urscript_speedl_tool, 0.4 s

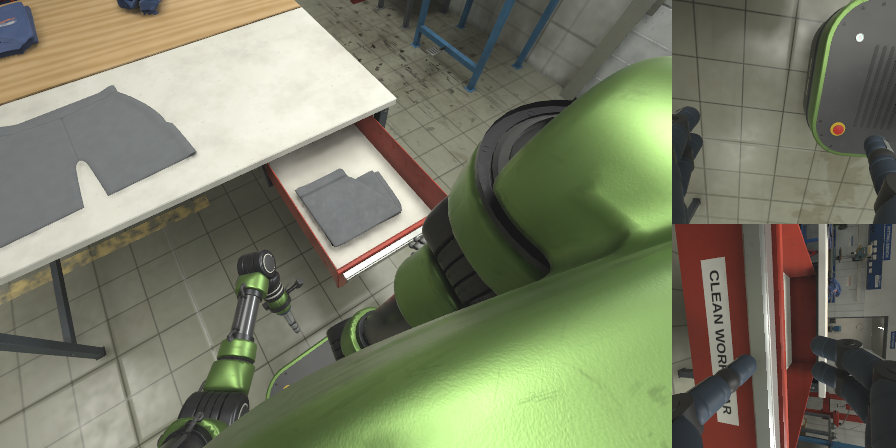R 224 766 320, -68 26 69, -18 -96 19, 44, tips 0 -31 146, 12 30 147, -12 30 147. L -162 944 199, 0 100 0, 56 0 -83, 126, tips 0 75 145, 12 -74 147, -12 -74 147. Base. Head -34 62. Camera 1544, 0 88 47, 100 0 0

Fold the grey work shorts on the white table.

speedl(in_tool([0.001, 0.012, -0.003, 0.00, 0.01, 0.00]), a=5) # right
rq_move(167) # right
set_thumb([0.000, 0.000, 0.000]) # right
set_index([0.000, 0.000, 0.000]) # right
set_middle([0.000, 0.000, 0.000]) # right
speedl(in_tool([-0.001, 0.000, -0.011, 0.00, 0.00, 0.00]), a=5) # left
rq_move(0) # left
set_thumb([0.000, 0.000, 0.000]) # left
set_index([0.000, 0.000, 0.000]) # left
set_middle([0.000, 0.000, 0.000]) # left
set_base([0.000, 0.000, 0.000])
set_head([0.00, 0.00])
